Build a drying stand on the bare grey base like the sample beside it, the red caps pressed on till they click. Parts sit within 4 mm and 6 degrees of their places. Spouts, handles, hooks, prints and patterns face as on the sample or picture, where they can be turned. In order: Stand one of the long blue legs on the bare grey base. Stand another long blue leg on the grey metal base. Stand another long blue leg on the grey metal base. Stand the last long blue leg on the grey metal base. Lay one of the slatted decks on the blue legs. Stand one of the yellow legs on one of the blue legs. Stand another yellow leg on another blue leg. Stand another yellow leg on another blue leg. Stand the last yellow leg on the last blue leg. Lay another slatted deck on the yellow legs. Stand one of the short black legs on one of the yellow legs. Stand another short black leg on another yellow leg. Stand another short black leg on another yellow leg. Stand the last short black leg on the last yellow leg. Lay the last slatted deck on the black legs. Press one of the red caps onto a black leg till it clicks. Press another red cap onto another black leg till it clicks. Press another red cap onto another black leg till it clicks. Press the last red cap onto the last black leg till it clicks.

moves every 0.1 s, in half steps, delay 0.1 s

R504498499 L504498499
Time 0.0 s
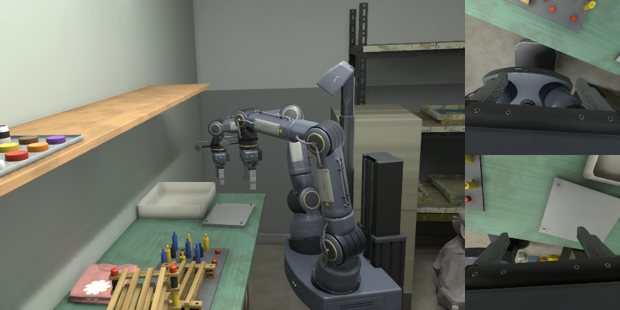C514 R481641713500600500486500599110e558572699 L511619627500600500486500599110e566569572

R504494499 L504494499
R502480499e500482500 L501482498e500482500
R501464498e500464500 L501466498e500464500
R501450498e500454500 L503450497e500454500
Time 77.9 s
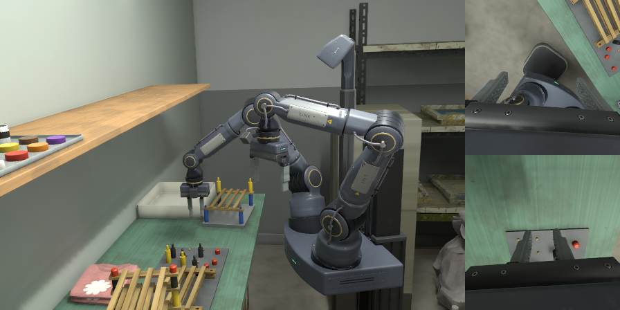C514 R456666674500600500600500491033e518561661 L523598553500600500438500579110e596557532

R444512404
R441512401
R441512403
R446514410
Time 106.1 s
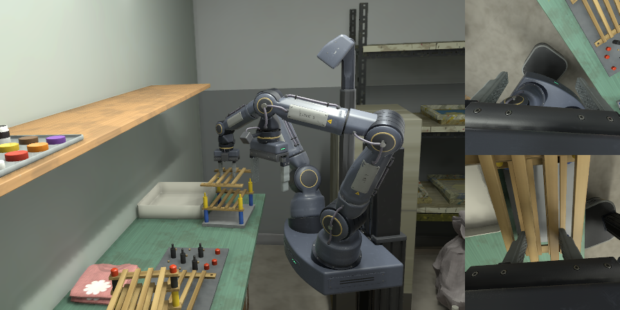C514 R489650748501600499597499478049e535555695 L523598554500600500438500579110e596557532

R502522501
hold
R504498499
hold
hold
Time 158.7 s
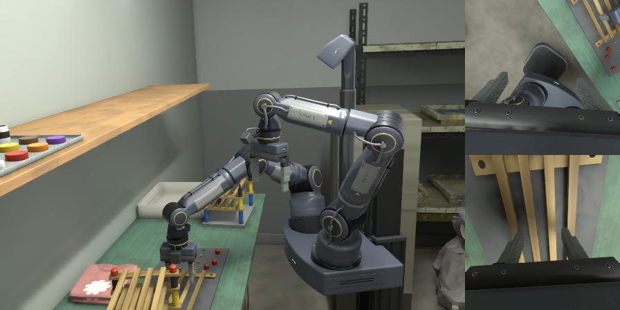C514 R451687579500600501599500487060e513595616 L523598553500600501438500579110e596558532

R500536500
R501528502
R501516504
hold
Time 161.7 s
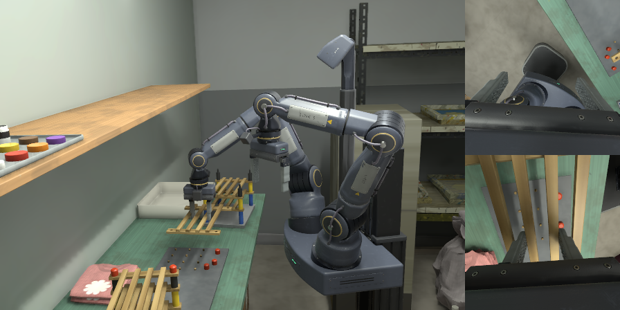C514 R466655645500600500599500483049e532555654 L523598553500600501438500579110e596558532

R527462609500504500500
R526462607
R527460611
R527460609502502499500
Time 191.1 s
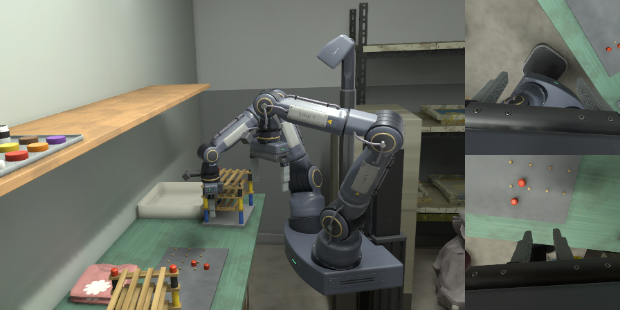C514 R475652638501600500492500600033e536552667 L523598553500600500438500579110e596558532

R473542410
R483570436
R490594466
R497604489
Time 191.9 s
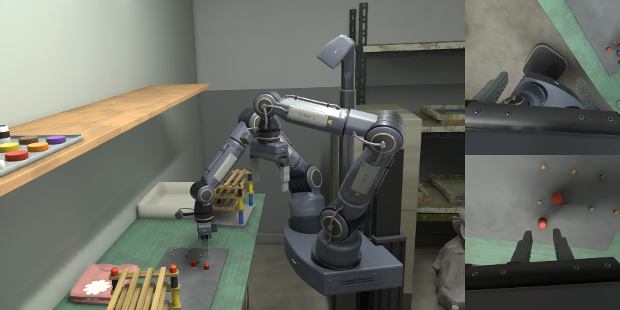C514 R469682620501600500492500600033e518566646 L523598553500600501438500579110e596558532

hold
hold
hold
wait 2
R502500506
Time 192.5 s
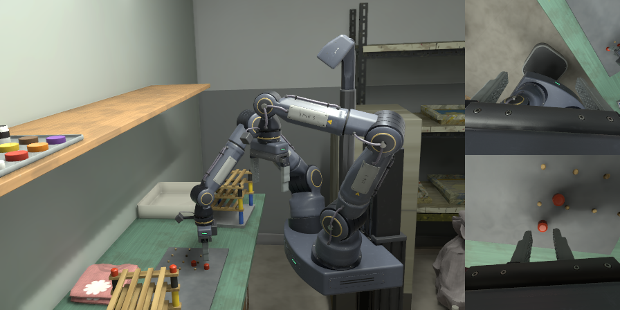C514 R469684620500600500492500600033e516568645 L523598553500600501438500579110e596558532

hold
hold
hold
R500520500
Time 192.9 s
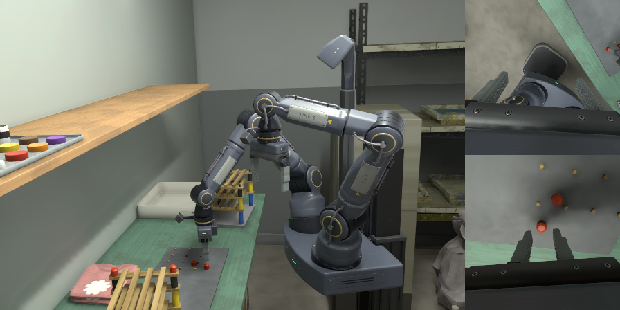C514 R469684620500600500492500600033e516568645 L523598553500600501438500579110e596558532

R499540498
R500548500
R500540500
R502524501
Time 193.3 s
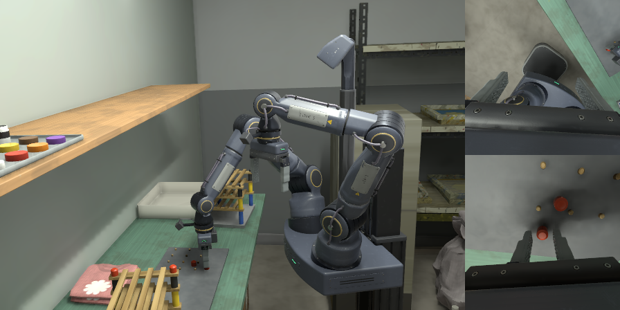C514 R469692620500600500492500600033e513571643 L523598553500600501438500579110e596558532

R501508502
hold
R502498501500500500467
R502500501
hold
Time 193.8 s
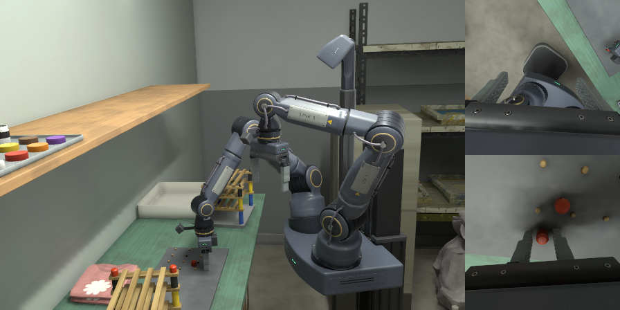C514 R469694620500600500492500600033e511573642 L523598553500600501438500579110e596558532

hold
hold
hold
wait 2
R501478502
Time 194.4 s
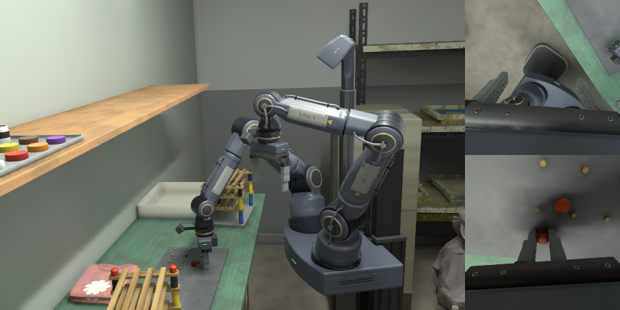C514 R469694620500600500492500600019e511573642 L523598553500600501438500579110e596558532

R501452502
R502420501e539458513
R504400505e549450523
R508392519
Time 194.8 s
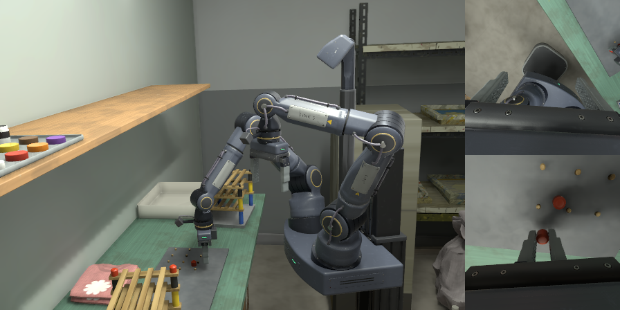C514 R469685620500600500492500600019e516568644 L523598553500600501438500579110e596557532

R512396540
R523418570500498500500
R531446595500496500500
R534464607502496499500
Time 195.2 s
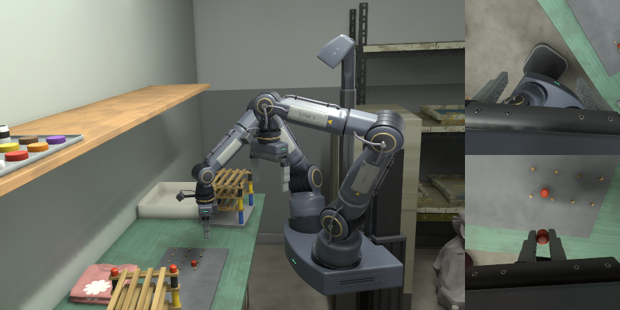C514 R471665628500600500492500600019e527557655 L523598553500600501438500579110e596557532

R534470611502496499500
R536472612
R535472610500498500500
R535472610500498500500
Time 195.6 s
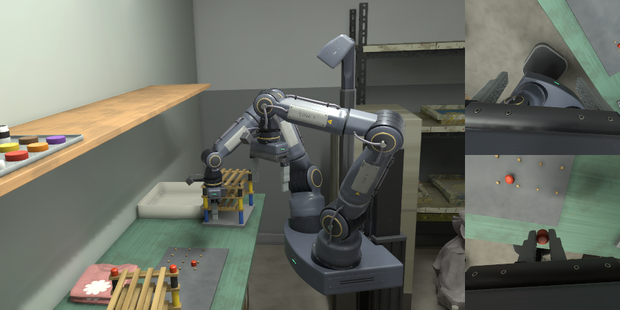C514 R478658651500600500489500599019e537551672 L523598553500600501438500579110e596557532

R535470610502496499500
R536470612502496499500
R535472610
R536472612500498500500
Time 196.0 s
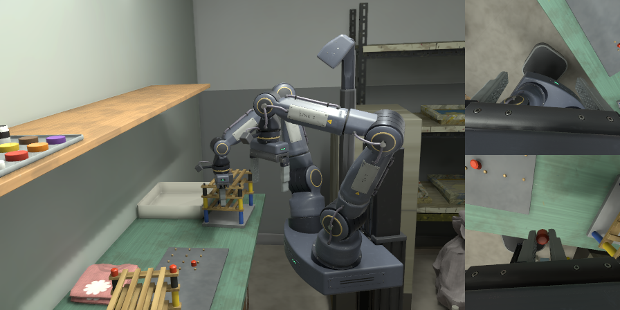C514 R485652673500600500487500599019e549549688 L523598553500600501438500579110e596557532

R536470612500496500500
R536470612
R535472609502496499500
R535470610
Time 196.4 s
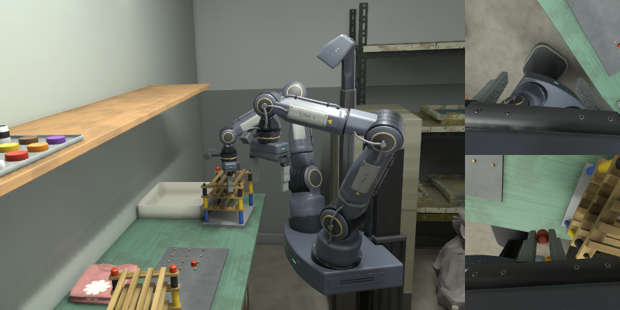C514 R493646697500600499485501599019e562551700 L523598554500600501438500579110e596557532

R536470612502496499500
R535472610e532510517
R534472613502498499500e522508512
R533470609500496500500
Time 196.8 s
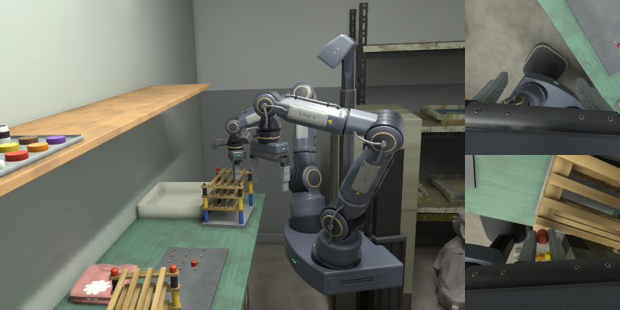C514 R500640720500600500482500598019e571553705 L523598554500600501438500579110e596557532

R534470607
R535470609502498499500
R535472609502496499500
R534474605
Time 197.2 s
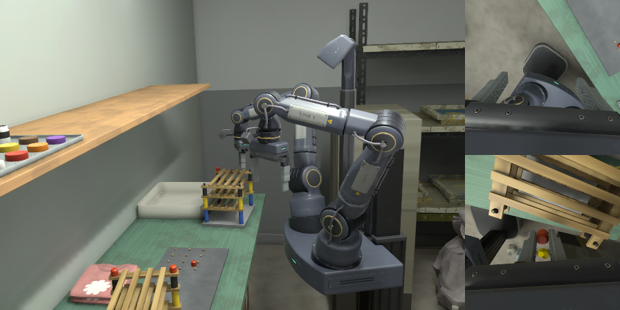C514 R507634743500600499480501598019e571553705 L523598554500600500438500579110e596557532

R531474597
R526484592502496499500e356510466
R524504587
R519526563
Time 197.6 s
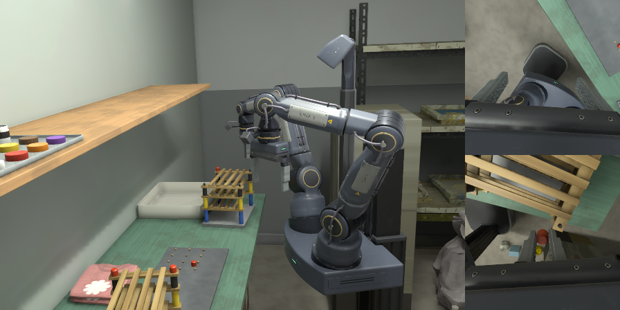C514 R513629764500600500478500598019e548552696 L523598553500600500438500579110e596557532

R514536533
R507528508
hold
hold
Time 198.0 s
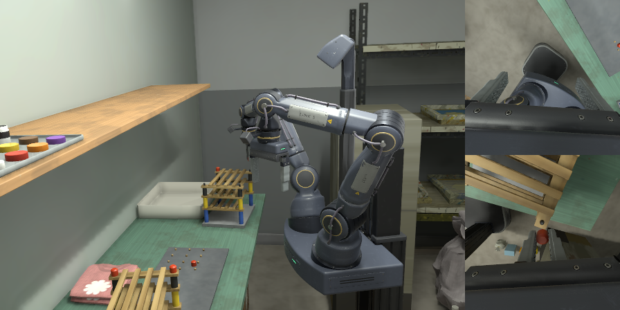C514 R516635773500600500477501597019e537556700 L523598554500600500438500579110e596557532

R504498499
hold
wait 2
R503498497
hold
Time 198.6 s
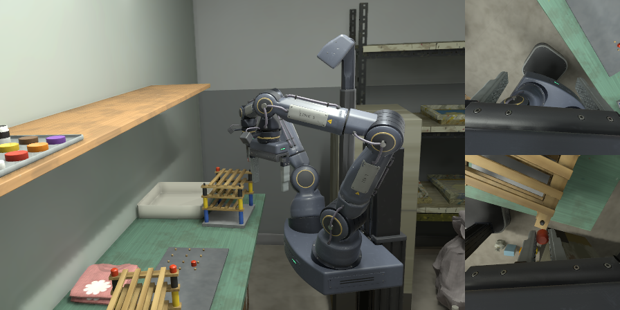C514 R516636773500600500477500597019e537556700 L523598554500600500438500579110e596557532

hold
hold
R499516498
R498534499
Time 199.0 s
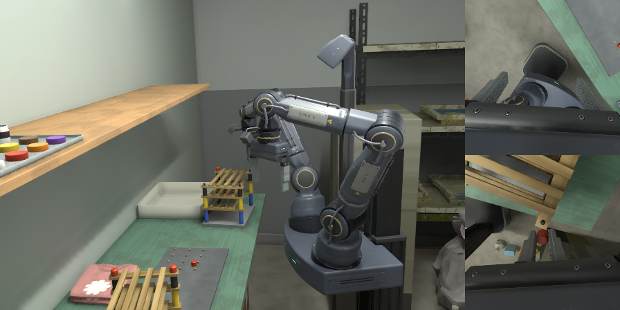C514 R516636772500600500477500597019e538556700 L523598554500600500438500579110e596557532

R498542501
R500540500
R502532499
R502522499
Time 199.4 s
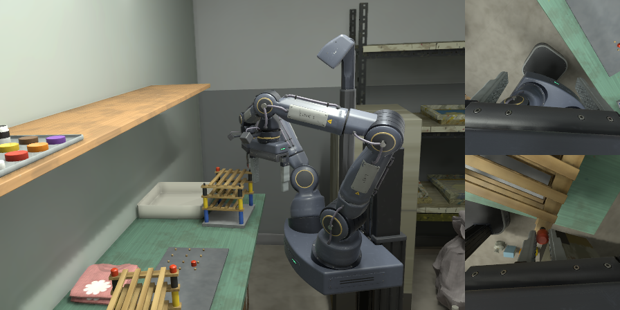C514 R515645772501600500477500597019e534558702 L523598554500600500438500579110e596557532

R502518499
R502520499
R501520498
R501520498
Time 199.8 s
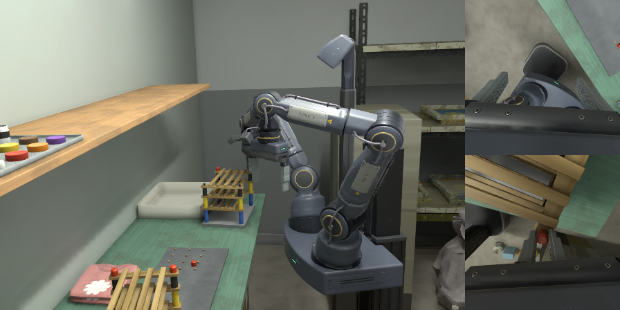C514 R515648772500600500477500597019e532559703 L523598554500600500438500579110e596557532

hold
R502520499
hold
hold
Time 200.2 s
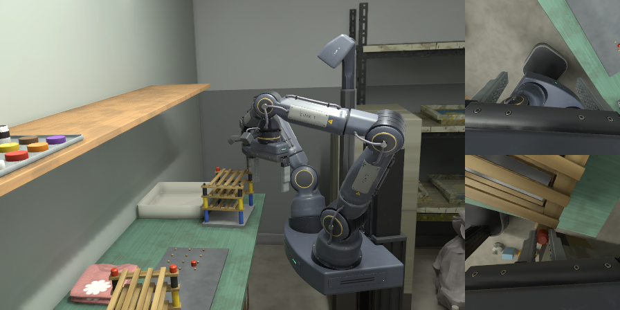C514 R515649772500600500477500597019e532559703 L523598553500600501438499579110e596557532

R501510498
R501502498500498500514
R502500499
hold
hold
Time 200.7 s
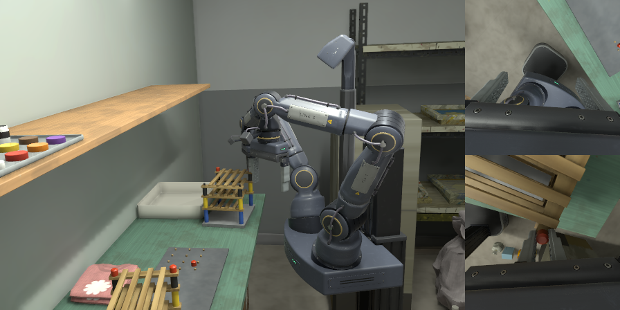C514 R515649772500600500477500597019e533559703 L523598554500600500438500579110e596557532

hold
hold
R501494498
R501478498
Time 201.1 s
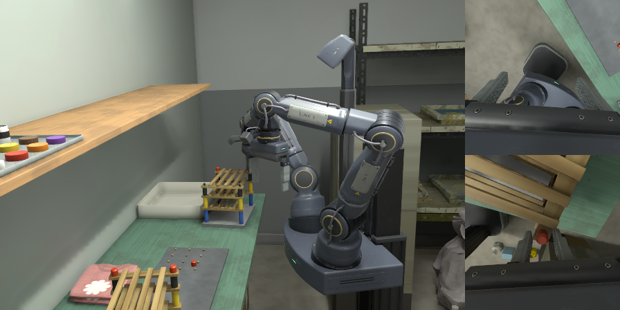C514 R515649772500600500476500597033e533559703 L523598554500600500438500579110e596557532

R501454498
R497430489
R491420471500498500500e544474474
R480442439500492500500
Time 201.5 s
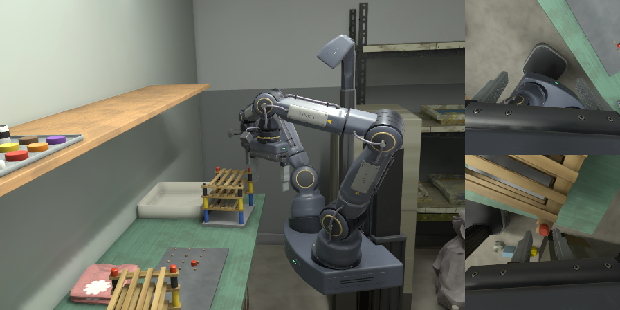C514 R514638771500600500476500597033e537556701 L523598554500600500438500579110e596557532

R468476416500484500500e589470484
R461504399498480499500e607482509
R460516395498480501500
R459522393500482500500
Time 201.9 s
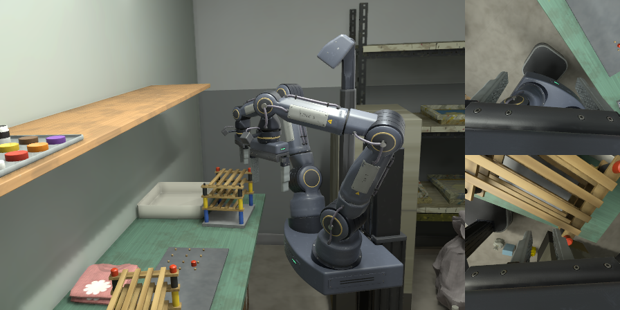C514 R507634753500600500465500594033e555551698 L523598554500600500438500579110e596557532

R457522392500482500500
R457522392500482500500
R458522389498480501500
R459522393498480501500
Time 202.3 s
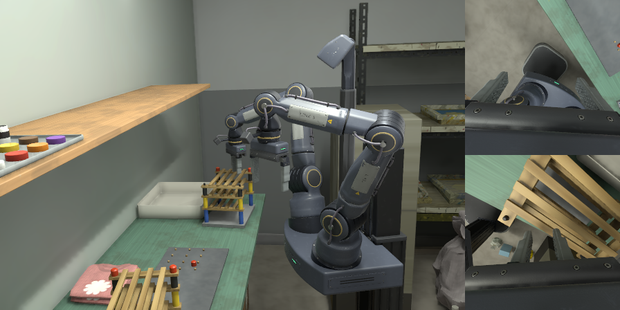C514 R498639730500600501453499588033e566552703 L523598554500600500438500579110e596557532

R459522393500480500500
R456522390500482500500
R458522394498482501500
R457522392498482501500
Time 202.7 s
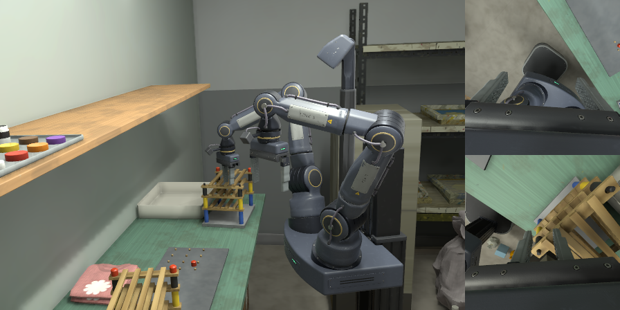C514 R489644708500600501442500581033e560551699 L523598554500600500438500579110e596557532

R457522392498480501500e445492443
R459522393500480500500
R459522393500480500500
R457522394498482501500
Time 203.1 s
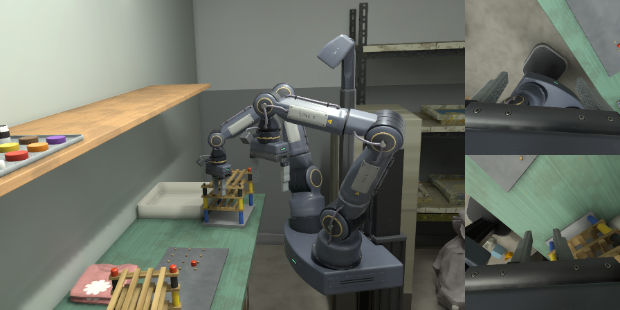C514 R480649686501600501431500572033e548549688 L523598553500600500438500579110e596557532

R457522392498482501500
R458520396499482502500
R460520395499482502500
R459520393498480501500
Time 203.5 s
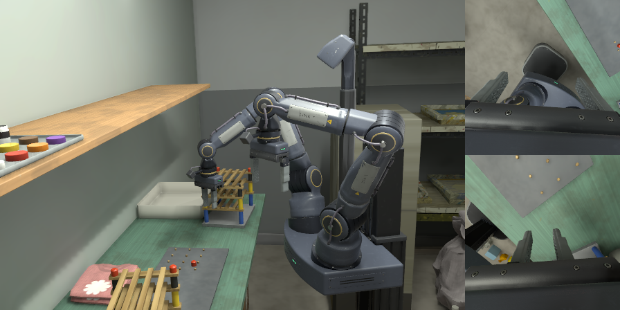C514 R471654663500600500422500562033e537551675 L523598553500600500438500579110e596557532

R457522394500480500500e451526429
R458522396500482500500e453530428
R460526395499482502500e454536432
R463544407499482502500
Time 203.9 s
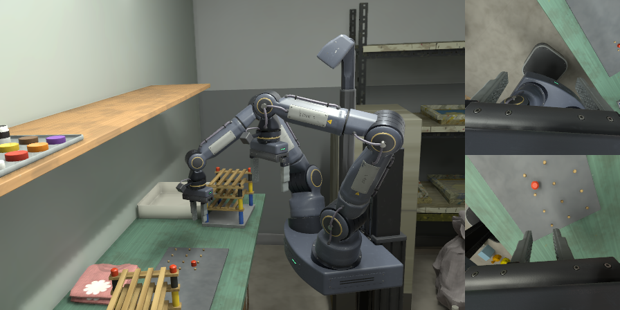C514 R462659641501600501414500551033e526557660 L523598553500600500438500579110e596557532

R470568421498484501500
R482588453
R490596482
R498578501
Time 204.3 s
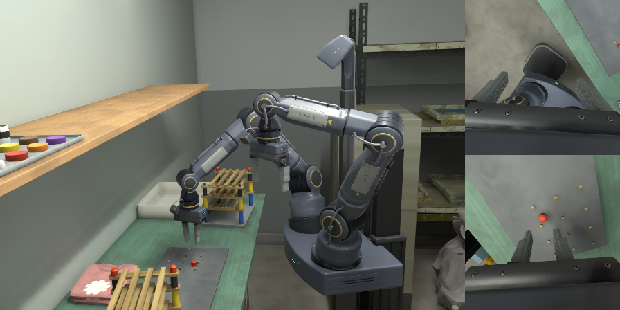C514 R457674626501600500410501543033e516566649 L523598553500600501438500579110e596558532

R503554503
R502526501
R502508501
hold
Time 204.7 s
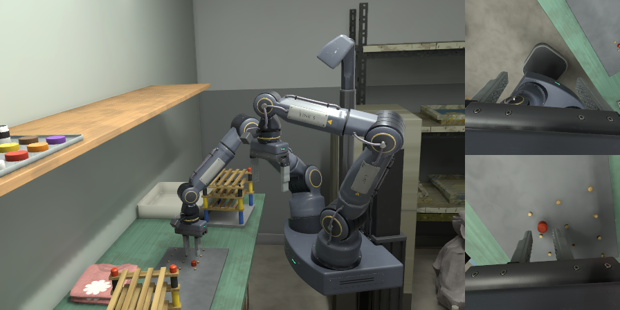C514 R456684626500600500410500543033e510572646 L523598553500600501438500579110e596558532

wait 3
R501498504
R499498504
hold
hold
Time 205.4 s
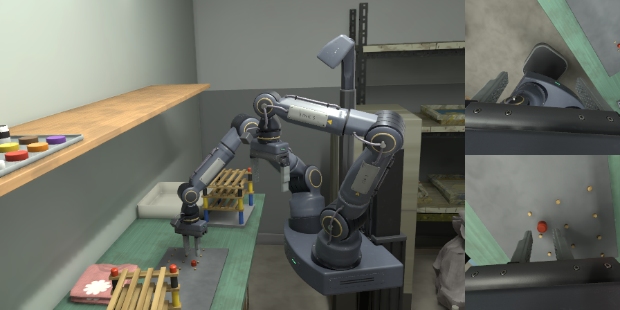C514 R456684627500600500410500543033e510572647 L523598553500600501438500579110e596558532

hold
R505522503
R505544503
R504552501
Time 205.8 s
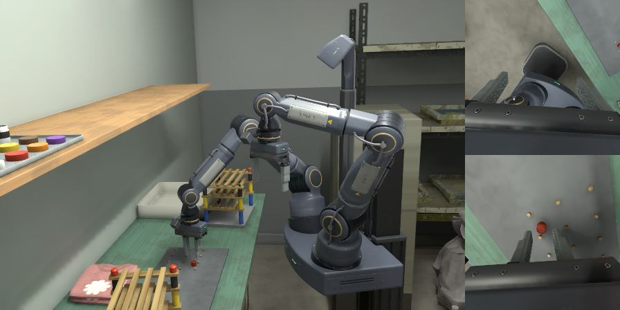C514 R457687627500600500410500543033e510573646 L523598553500600501438500579110e596558532

R502542499
R502524499
hold
hold
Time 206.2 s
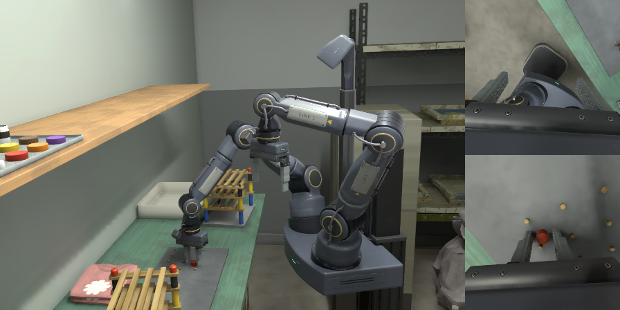C514 R457694627500600500410501543033e506577645 L523598553500600501438500579110e596558532

R501498502501500502467
hold
hold
R502500501
hold
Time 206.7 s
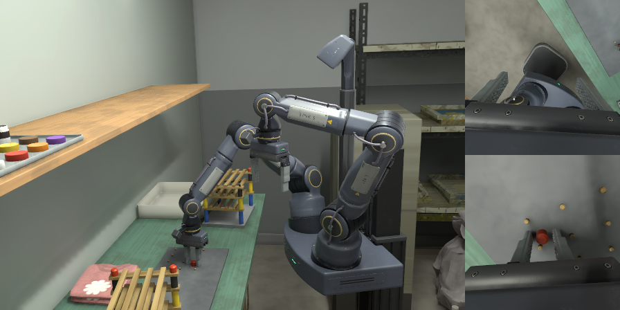C514 R457694627500600500410500543026e506577644 L523598553500600501438500579110e596558532

hold
hold
hold
R503480503
R502458508e518478505
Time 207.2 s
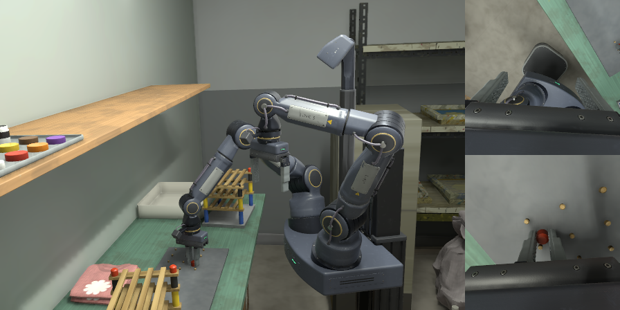C514 R457694627500600500410500543018e506577644 L523598553500600501438500579110e596558532

R502436527500506500500
R504428549500512500500
R506430575500520500500
R507438592499524498500
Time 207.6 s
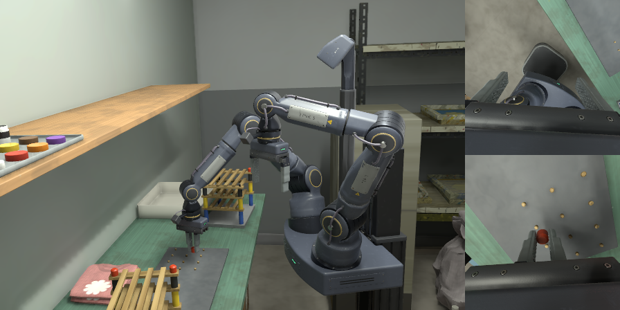C514 R457681633499600500412499548018e512570649 L523598553500600501438500579110e596558532

R510442602499526498500
R508444604500526500500
R508446602500526500500
R509446600502526499500e530474543
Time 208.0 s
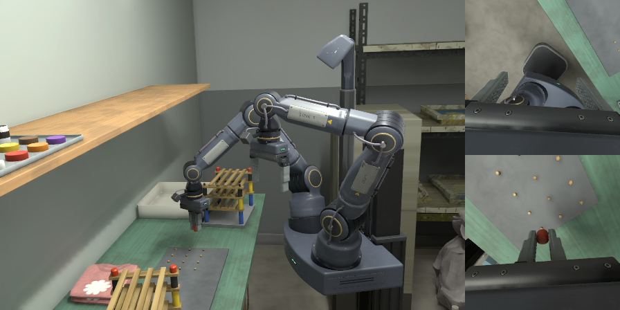C514 R459669654500600499423500564018e518562661 L523598553500600501438500579110e596558532

R509444598502526499500e531478539
R507444600500526500500e531480541
R508444602500526500500
R509444600500526500500
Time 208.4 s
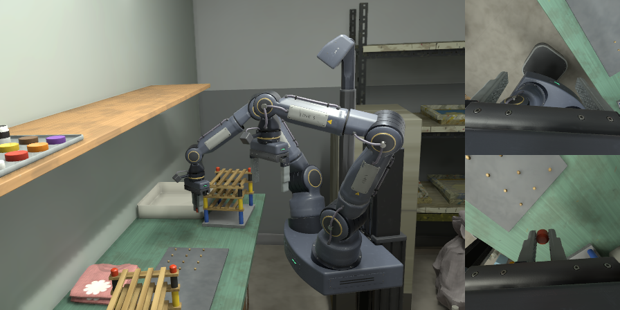C514 R460658675500600499436500577018e525557671 L523598553500600501438500579110e596558532

R510444602502526499500
R509446600502526499500
R508444602500526500500
R507444600500526500500
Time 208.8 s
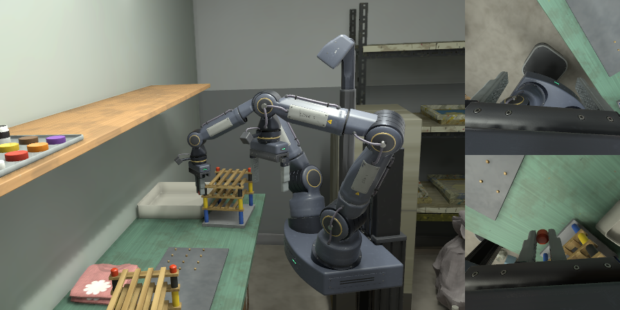C514 R461646696500600500452500588018e530554679 L523598553500600501438500579110e596557532

R509446598500526500500
R509446598500526500500
R508454588500522500500e489506514
R506470569502518499500
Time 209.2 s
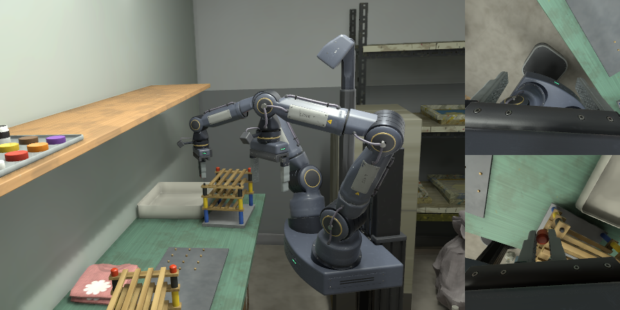C514 R463635716500600499469501595018e532554685 L523598554500600501438500579110e596557532

R505494544502512499500
R503516524
R503516510
R502508501
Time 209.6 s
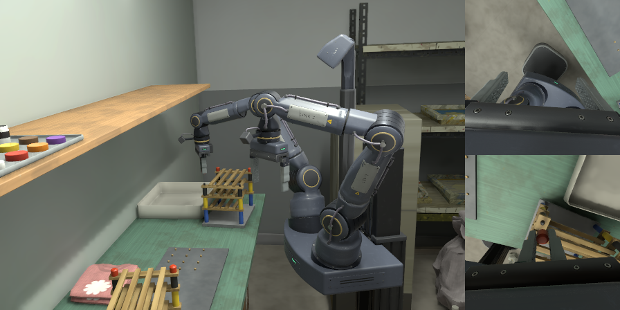C514 R463635725501600500476500597018e529556687 L523598554500600500438500579110e596557532

hold
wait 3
R502498499
R501498498
hold
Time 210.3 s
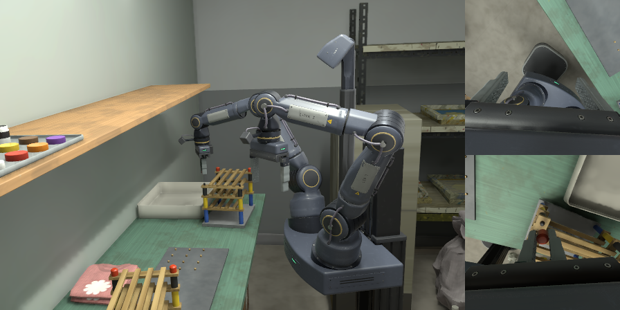C514 R463636725500600500476500597018e528556687 L523598554500600500438500579110e596557532

hold
hold
R502516501
R502532501
R502542501
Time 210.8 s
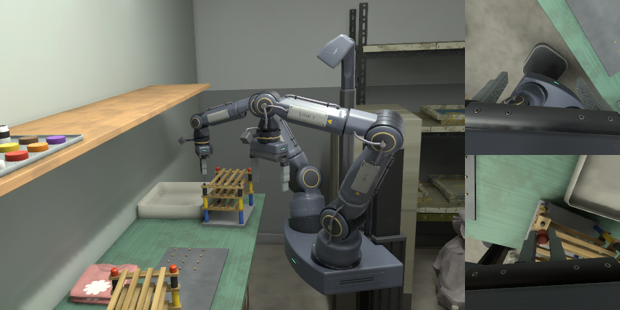C514 R463637725500600500476500597018e528556687 L523598554500600500438500579110e596557532

R502540499
R502532499
R502522499
R502518499
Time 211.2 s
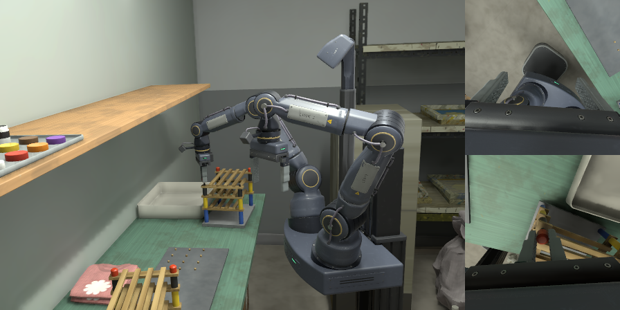C514 R463645725501600500476500597018e525558687 L523598554500600500438500579110e596557532

R502518499
R502520499
R502520501
R502520501500502500500
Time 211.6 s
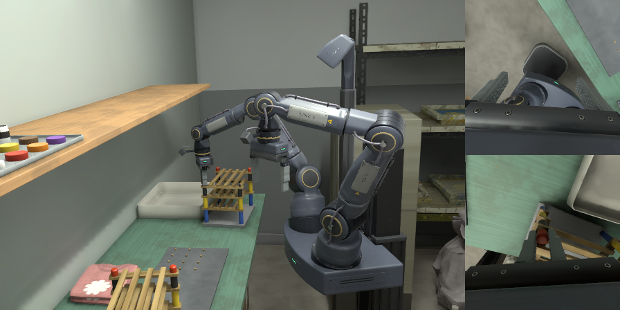C514 R463648725500600500476500597018e524558687 L523598553500600501438500579110e596557532

hold
hold
R502510501
R504502501499500498514
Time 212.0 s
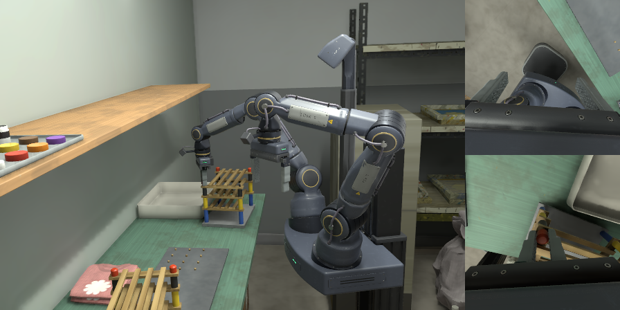C514 R463649725500600500477500597018e524559687 L523598553500600501438499579110e596557532

R502500501
hold
hold
hold
